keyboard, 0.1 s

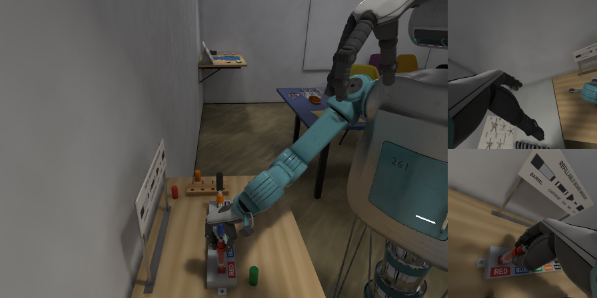R -11 545 559, 0 100 -1, -86 1 51, 17, tips 15 29 124, 24 61 126, 7 61 125. L 189 82 381, 0 100 0, 85 0 53, 96, tips 15 12 123, 21 -106 124, 4 -106 125. Base. Camera 1465, 0 43 90, 100 1 0

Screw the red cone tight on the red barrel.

R> x15
